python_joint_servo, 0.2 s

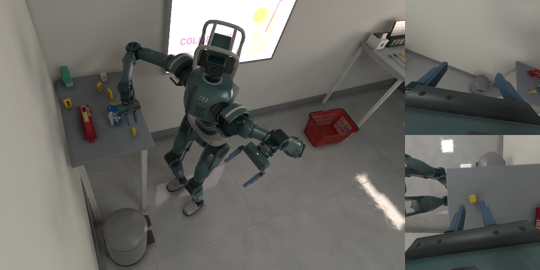R joints 73 67 -81 123 -88 70 -34, 373 -191 91, 2 36 -93, 100 -3 1, 34. L joints 100 127 -49 126 -65 74 4, 269 464 411, 84 -6 -55, -5 -100 3, 110. Torso joints 476. Base. Camera 826 733 1298, -48 -42 -77, -79 59 17
right.servo_j([1.279, 1.163, -1.417, 2.153, -1.530, 1.220, -0.594])
right.gripper.move(0.034)
left.servo_j([1.737, 2.218, -0.863, 2.192, -1.131, 1.300, 0.072])
left.gripper.move(0.110)
torso.move(0.476)
base.move(0.000, 0.000, 0.000)

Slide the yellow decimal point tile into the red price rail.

right.servo_j([1.281, 1.161, -1.418, 2.150, -1.530, 1.222, -0.591])
